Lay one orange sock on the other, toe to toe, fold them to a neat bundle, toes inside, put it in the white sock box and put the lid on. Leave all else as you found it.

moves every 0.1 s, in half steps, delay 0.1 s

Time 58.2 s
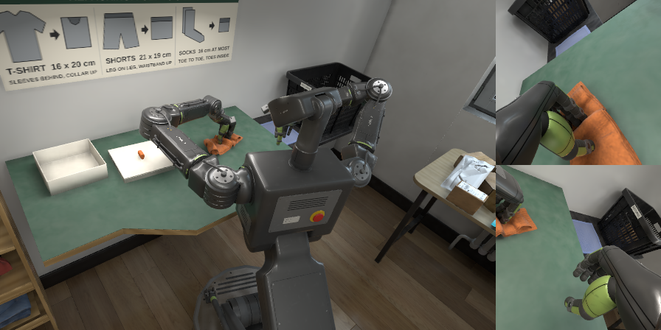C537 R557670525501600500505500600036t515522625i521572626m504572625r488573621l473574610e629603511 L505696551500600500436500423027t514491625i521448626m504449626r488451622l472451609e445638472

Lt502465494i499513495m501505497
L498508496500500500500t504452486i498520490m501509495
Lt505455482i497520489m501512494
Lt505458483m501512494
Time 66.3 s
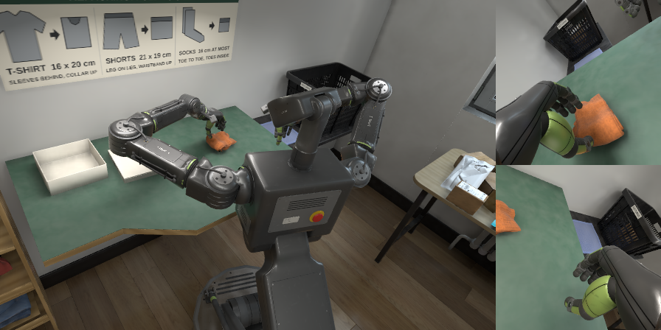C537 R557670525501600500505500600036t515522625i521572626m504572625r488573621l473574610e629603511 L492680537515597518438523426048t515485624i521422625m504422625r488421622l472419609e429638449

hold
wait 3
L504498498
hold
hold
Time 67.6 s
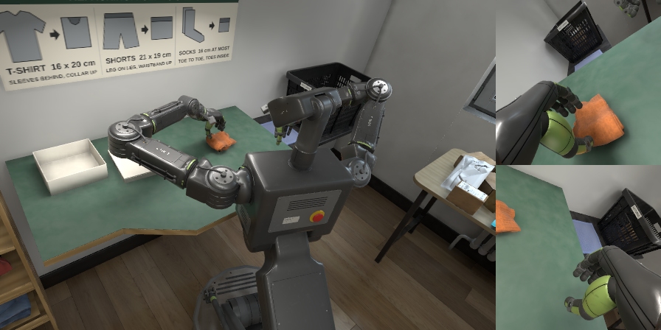C537 R557670525501600500505500600036t515522625i521572626m504572625r488573621l473574610e629603511 L492681538516597518436524427048t515485624i521422625m504422625r488421622l472419609e428640449

L495548513500512500500
L497548508500508500500
L502542504
L503536501
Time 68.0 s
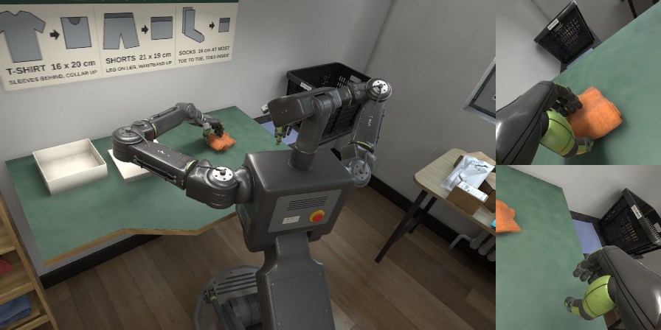C537 R557670525501600500505500600036t515522625i521572626m504572625r488573621l473574610e629603511 L491691541517597516430524432048t515485624i521422625m504422625r488421622l472419609e430646452

L502532499
L502522499500500500500
L501516497
L501512497
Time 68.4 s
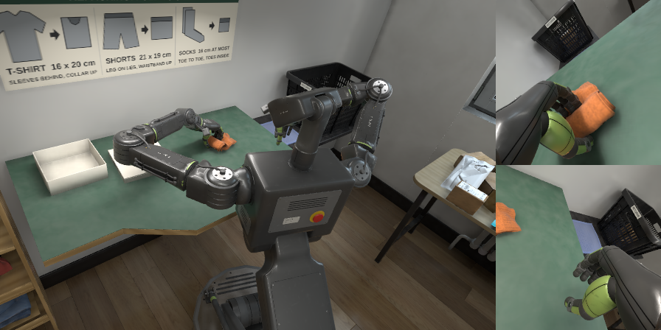C537 R557670524501600500505500600036t515522625i521572626m504572625r488573621l473574610e629603511 L491696541517597517431525432048t515484624i521422625m504421625r488421622l472419609e430649452

L501510497
L501508497
Lm499500500
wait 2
Lt499501501
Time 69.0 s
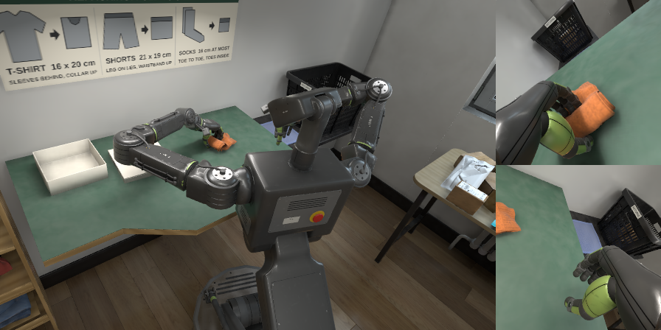C537 R557670525501600500505500600036t515522625i521572626m504572625r488573621l473574610e629603511 L491696541518597517430524432048t515484625i521422625m503421625r488421622l472419609e430649452

L501508497
Lt499497500i500503500m500504500r500504500l500503500
Lt500495500i500505500m501505500r500505500l500504500
L502508499r500505500l500504500
L504508500t500495500i500505500m500505500r500506500l500504500
L504508500t500495499i500505500r500506500l501504500
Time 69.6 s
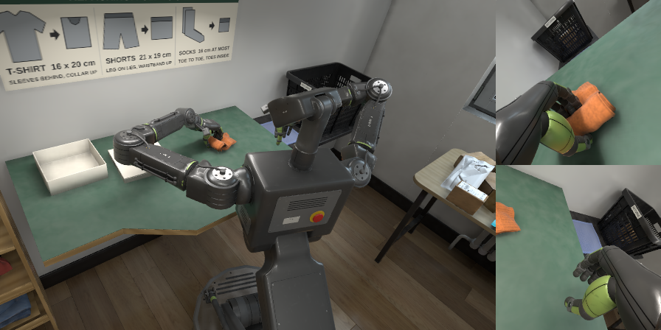C537 R557670525501600500505500600036t515522625i521572626m504572625r488573621l473574610e629603511 L491696541517597517430524432041t515481625i521425625m504425625r488426622l472424609e430649452

Lt500495499i500505500m500504500r500506500l501505500
L502506499t500496500i500505500m500504500r500506500l500505500
L502506499t500497500i500505500m500504500r500506499l500504500
L504506498t500497501i500506500m500504501r500506499l500505500
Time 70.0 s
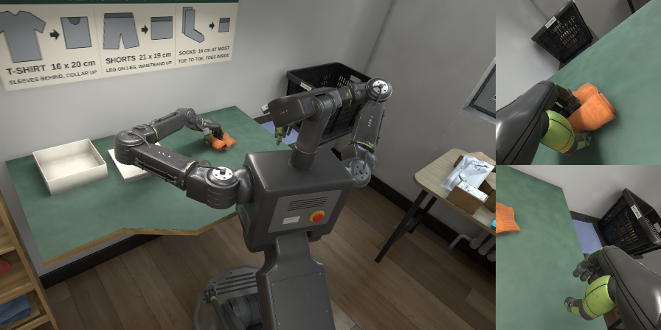C537 R557670525501600500505500600036t515522625i521572626m504572625r488573621l473574610e629603511 L492696542518597517430525433032t515476624i521429626m504430625r488433622l472430609e430649453

Lt500496500i500506499m500504500r500506500l500505500
L502506499t500495500i500507500m500505500r500505500l500505500
Lt500494500m500505500r500505500l500506500
L501506497t500494500i500507500m500505500r500506500l500506500
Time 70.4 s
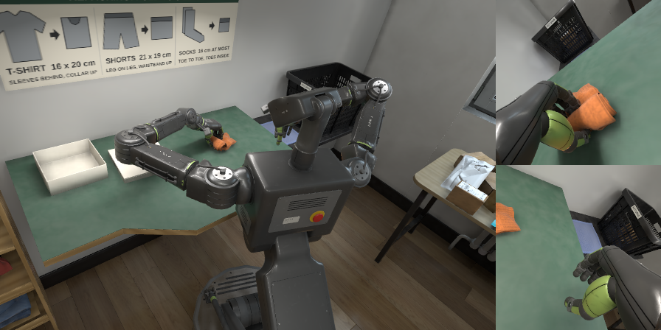C537 R557670525501600500505500600036t515522625i521572626m504572625r488573621l473574610e629603511 L493696542518597518430525433025t515473625i521433626m504433625r488439622l472436609e430649453

L501508497t500494500i500509499m500505500r500506500l500506500
L502508499t500493500i500504499m500506500r500506500l500506500
L502508499t500492499m500506499r500507499l500506500
L501510497t500495499i500505499m500502500r500504499
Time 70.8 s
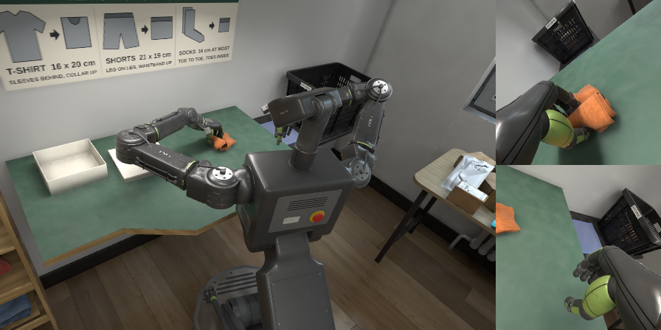C537 R557670525501600500505500600036t515522625i521572626m504572625r488573621l473574610e629603511 L493696543518597518430525433019t515469626i521435626m503437626r487446622l472444610e431649454

L501510497t501483495i500513497m501505498r500499499l501498500
L504510498t503469487i499520493m501509496
Lt505458478i498526489m501512495
hold
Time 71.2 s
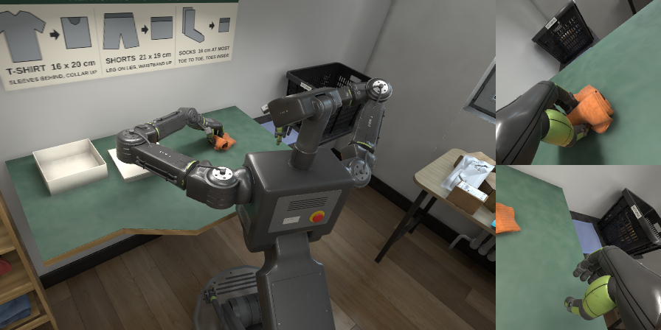C537 R557670525501600500505500600036t515522625i521572626m504572625r488573621l473574610e629603511 L494696543518597518430525433010t516463624i522438626m504439625r487445622l473443610e431649455

L500510496t504464480i495524490
L500508496t504463480i489520492m500512496l500501500
L502496495492502506500t504462479m500512495r501502500
L503480497484502514500i491522490r501503500
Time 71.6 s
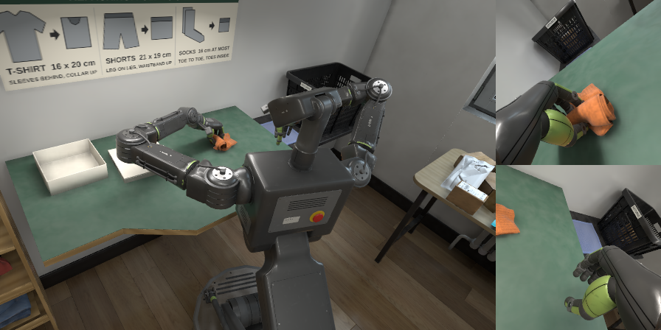C537 R557670525501600500505500600036t515522625i521572626m504572625r488573621l473574610e629603511 L493695543518597517430524432008t515462624i526440626m504438625r487444622l473443610e431649455

L505460502481500520500i495525489l500501500
L507442506480500524500e528438538
L510424508483500521500r500502499e532436536
L516412510490500511500e532444531
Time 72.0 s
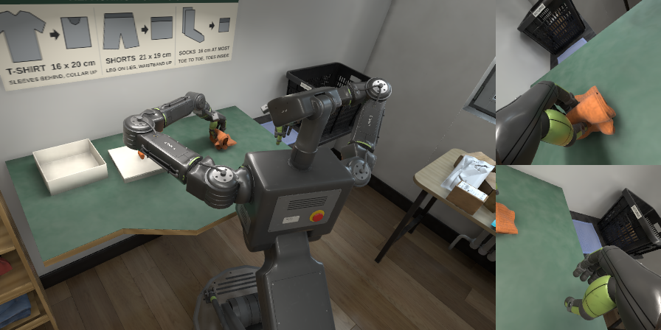C537 R557670525501600500505500600036t515522625i521572626m504572625r488573621l473574610e629603511 L494686543503600503428505431008t514462624i521439626m504439625r488445623l473445610e435640461

L519408513495500504500e529454524
L517404514e526458519
L512404512e526456514
L510408507
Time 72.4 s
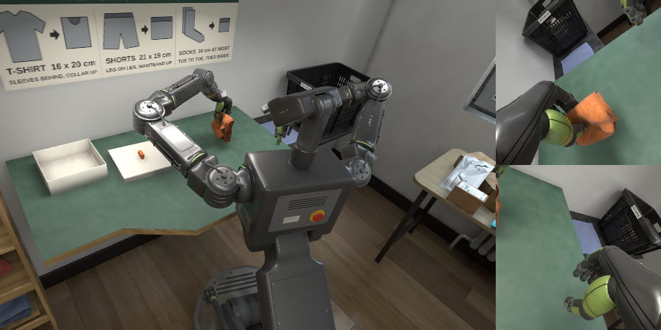C537 R557670525501600500505500600036t515522625i521572626m504572625r488573621l473574610e629602511 L497666546500600500428500431008t514462624i521439626m504439625r487445622l473445610e441629466

L505426502
L502448499
L501472497
L499488498
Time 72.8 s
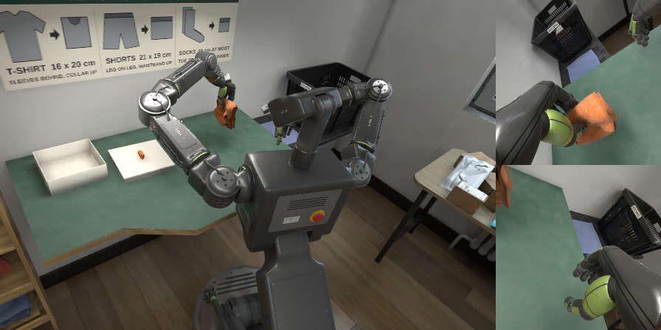C537 R557670525501600500505500600036t515522625i521572626m504572625r488573621l473574610e629603511 L498652547500600500428500431008t514462624i521439626m504439625r487445622l473445610e445622468

hold
hold
hold
hold
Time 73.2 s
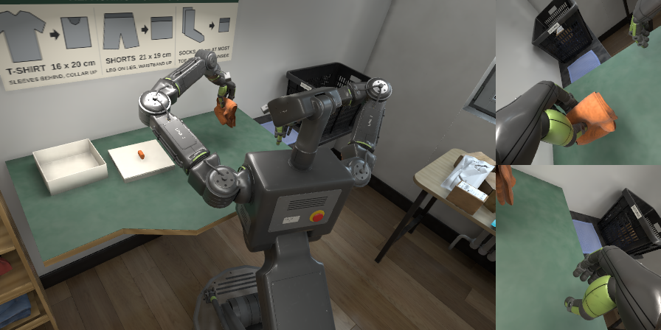C537 R557670525501600500505500600036t515522625i521572626m504572625r488573621l473574610e629603511 L498652547500600500428500431008t514462624i521439626m504439625r487445622l473445610e446622468

hold
B500501500
B498508500
B495521501
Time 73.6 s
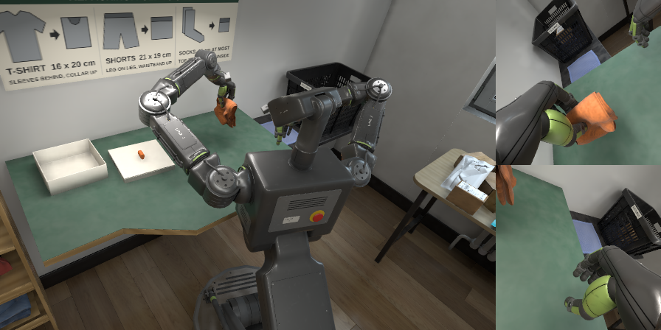C537 R557670525501600500505500600036t515522625i521572626m504572625r488573621l473574610e629603511 L498652547500600500428500431008t514462624i521439626m504439625r487445622l473445610e446622468

B493535502
B491547503
B489554503
B488557503
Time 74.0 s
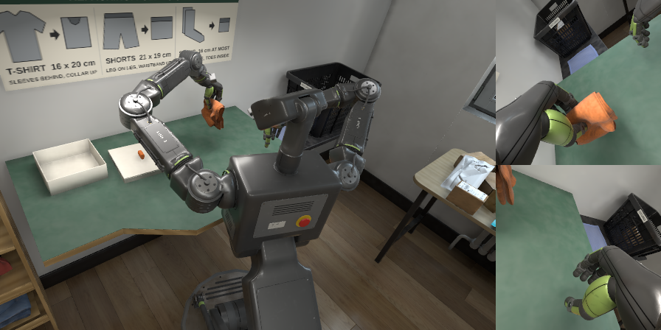C537 R541670517501600500504500600036t515522625i521572626m504572625r488573621l473574610e615602505 L482652538500600500428500430008t514462624i521439626m504439625r487445622l473445610e433622460

B488555503
B489549503
B491541502
B494530502
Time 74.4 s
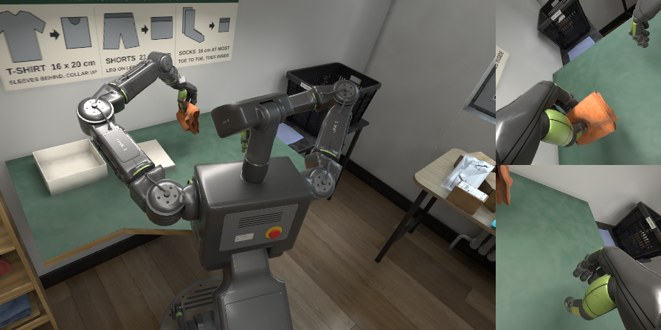C537 R519670504501600500503500600036t515522625i521572626m504572625r488573621l473574610e594603493 L460652526501600500429501430008t514462624i521439626m504439625r487445622l473445610e412622448

B497516501
hold
L510498502
hold
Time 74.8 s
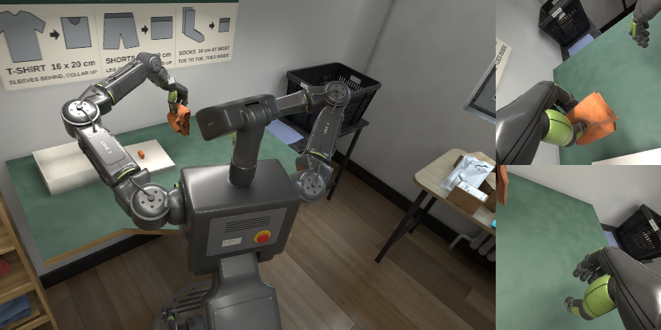C537 R514670502501600500503500600036t515522625i521572626m504572625r488573621l473574610e587603489 L455652523501600500429500430008t514462624i521439626m504439625r487445622l473445610e404622443

hold
hold
hold
hold
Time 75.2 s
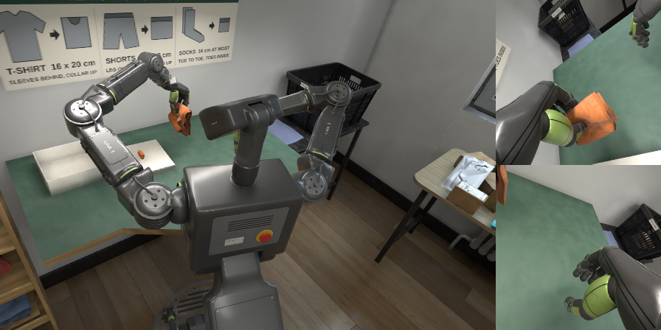C537 R514670502501600500503500600036t515522625i521572626m504572625r488573621l473574610e587603489 L455652523501600500429500430008t514462624i521439626m504439625r487445622l473445610e404622443

hold
hold
hold
hold
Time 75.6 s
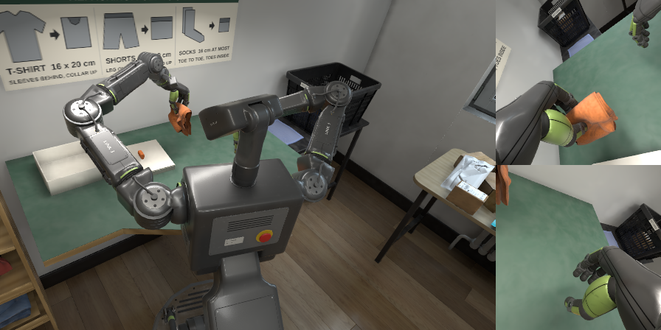C537 R514670502501600500503500600036t515522625i521572626m504572625r488573621l473574610e586603489 L455652523500600500429500430008t514462624i521439626m504439625r487445622l473445610e404622443

L487498491
L472498482
L451496470500502500500
L433496460
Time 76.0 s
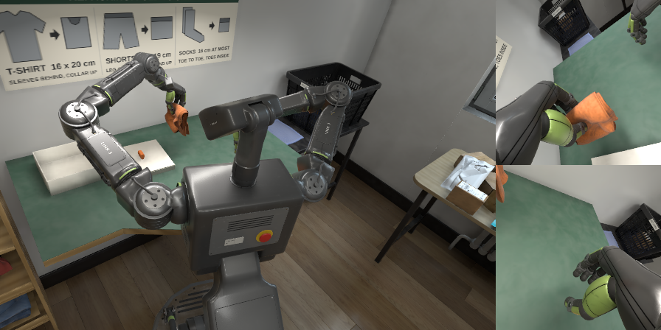C537 R515670502501600500503500600036t515522625i521572626m504572625r488573621l473574610e586603489 L451652521500600500429500430008t514462624i521439626m504439625r487445622l473445610e402623441

L424498456500502500500e461510448
L422498455500504500500
L421496453
L422496455498502501500
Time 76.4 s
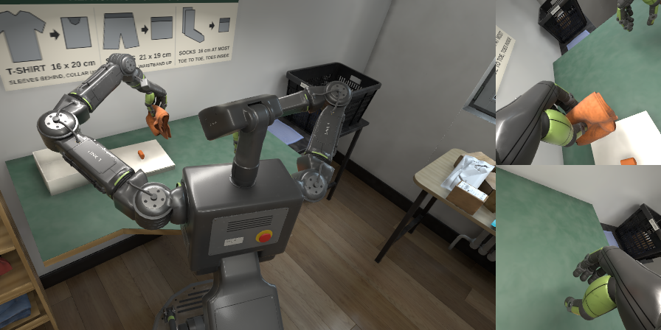C537 R514670502501600500503500600036t515522625i521572626m504572625r488573621l473574610e586603489 L434652511501600500427501432008t514462624i521439626m504439625r487445622l473445610e394625430

L422496455498502501500
L422498455500502500500e477508451
L420496455500504500500
L422494455
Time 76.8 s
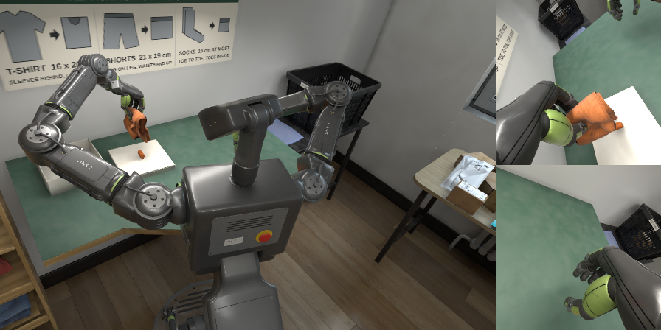C537 R514670502501600500503500600036t515522625i521572626m504572625r488573621l473574610e586603489 L416652501501600500426501433008t514462624i521439626m504439625r487445622l473445610e388629419

L422496455499502503500
L422498455499502503500
L424496454
L424496456500504500500
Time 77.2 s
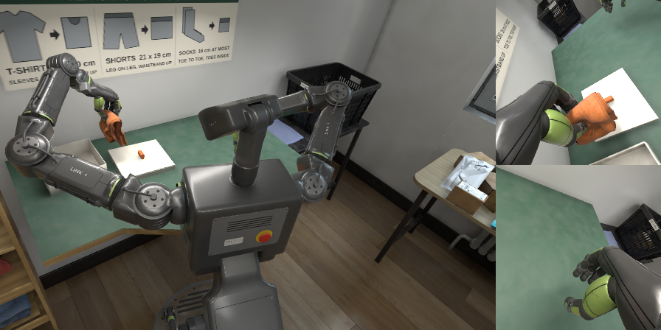C537 R514670502501600500503500600036t515522625i521572626m504572625r488573621l473574610e586603489 L399651491500600500425500434008t514462624i521439626m504439625r487445622l473445610e384632411

L423496456e495500476
L423496456498502501500
L426496455498502501500
L432496458
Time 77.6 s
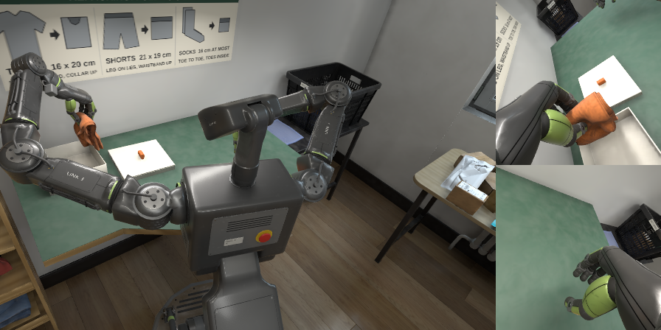C537 R514670502501600500503500600036t515522625i521572626m504572625r488573621l473574610e586603489 L381651481501600500423501436008t514462624i521439626m504439625r487445622l473445610e383633406

L448496469499502503500
L467496480
L487496491
L498496496
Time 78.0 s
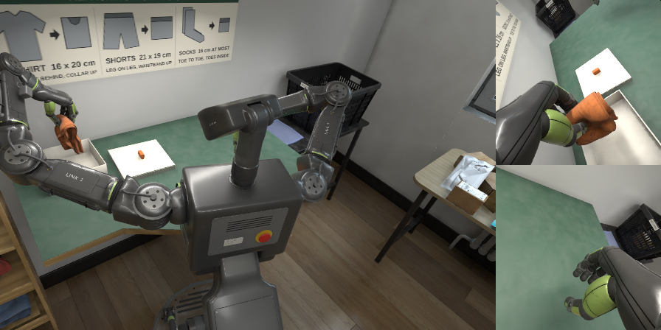C537 R514670502501600500503500600036t515522625i521572626m504572625r488573621l473574610e587603489 L371651475500600500423500437008t514462624i521439626m504439625r487445622l473445610e383633405

hold
hold
hold
hold
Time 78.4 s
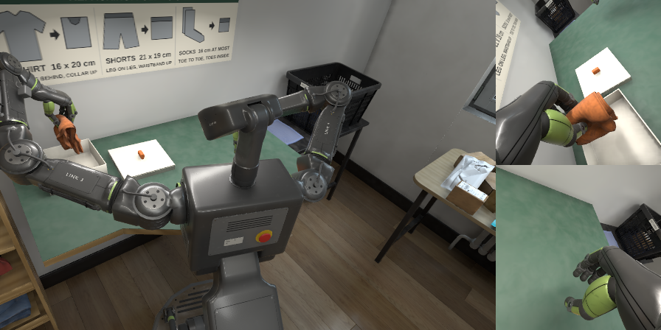C537 R514670502501600500503500600036t515522625i521572626m504572625r488573621l473574610e587603489 L371651475500600500422500437008t514462624i521439626m504439625r487445622l473445610e383633405

hold
L504496500
hold
hold
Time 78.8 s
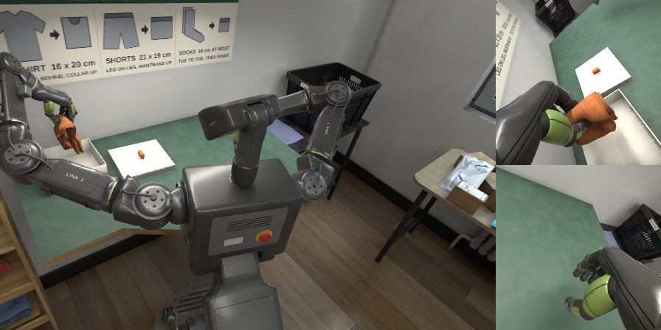C537 R514670502501600500503500600036t515522625i521572626m504572625r488573621l473574610e587603489 L371651475500600500422500437008t514462624i521439626m504439625r487445622l473445610e383633405

hold
hold
hold
hold
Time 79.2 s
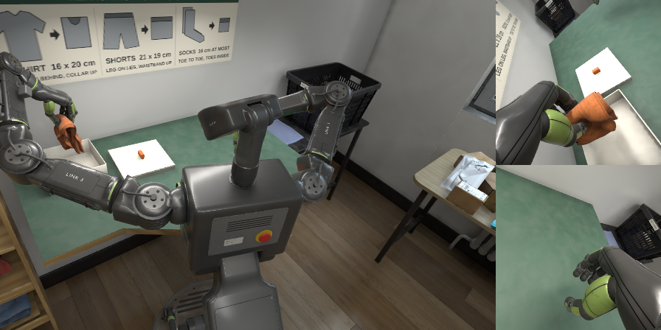C537 R514670502501600500503500600036t515522625i521572626m504572625r488573621l473574610e587603489 L371651475500600500422500437008t514462624i521439626m504439625r487445622l473445610e383633405

hold
hold
hold
hold
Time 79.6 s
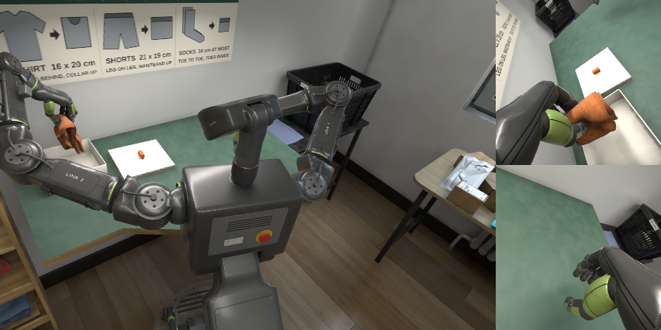C537 R514670502501600500503500600036t515522625i521572626m504572625r488573621l473574610e587603489 L371651475500600500422500437008t514462624i521439626m504439625r487445622l473445610e383633405

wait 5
L504512500
L511530504502502499500
L517546508
L520556510
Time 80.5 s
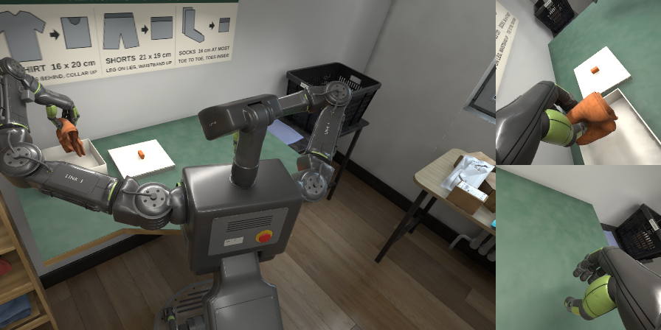C537 R514670502501600500503500600036t515522625i521572626m504572625r488573621l473574610e587603489 L372656476500600500422500438008t514462624i521439626m504439625r487445622l473445610e383634404

L525556515e496514486
L528552518
L527548516
L521548512
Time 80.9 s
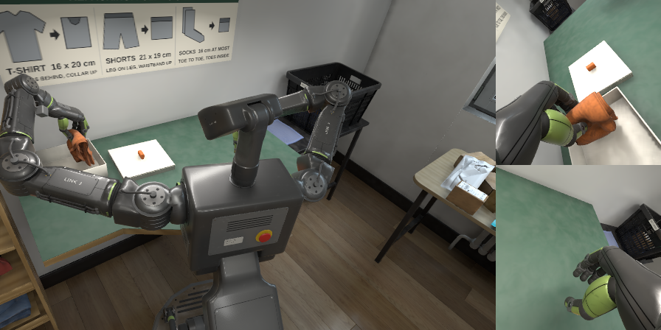C537 R514670502501600500503500600036t515522625i521572626m504572625r488573621l473574610e587603489 L377668480500600500422500438008t514462624i521439626m504439625r487445622l473445610e382638401

L499544498
L480542481
L470540472
L468536473
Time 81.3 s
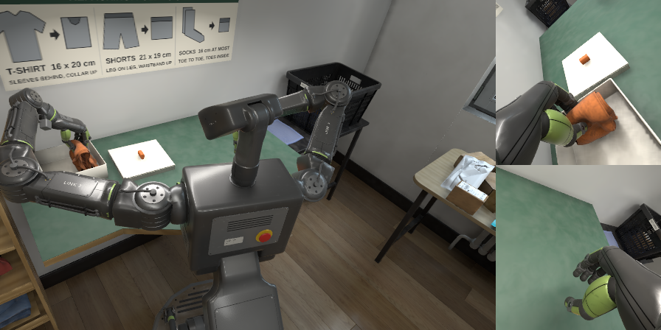C537 R514670502501600500503500600036t515522625i521572626m504572625r488573621l473574610e586603489 L375679478500600500422500437008t514462624i521439626m504439625r487445622l473445610e381642399

L468534473
L470532474
L477528478
L483524482
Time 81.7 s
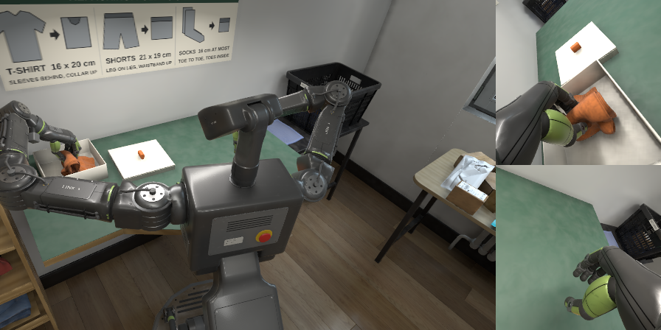C537 R514670502501600500503500600036t515522625i521572626m504572625r488573621l473574610e586603489 L368687473500600500422500437008t514462624i521439626m504439625r487445622l473445610e381645396

L491512491
hold
hold
hold
hold
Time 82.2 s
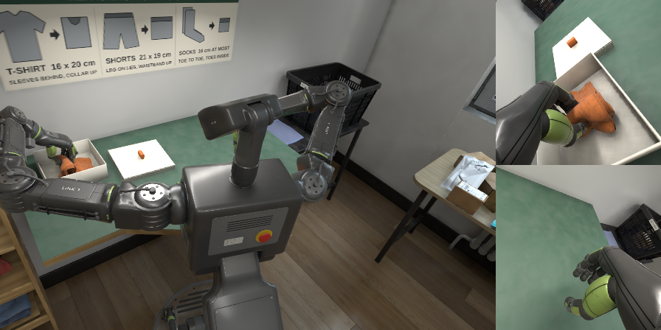C537 R514670502501600500503500600036t515522625i521572626m504572625r488573621l473574610e587603489 L366689471500600500422500437008t514462624i521439626m504439625r487445622l473445610e381646395

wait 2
Lt506464481i499524490
Lt504477489i500515494m500505498r500496500l499495500
Lt501500498i498499498m500495500r500492499l498488500
Lt499515500i498489499m500490500r500488499l499484500
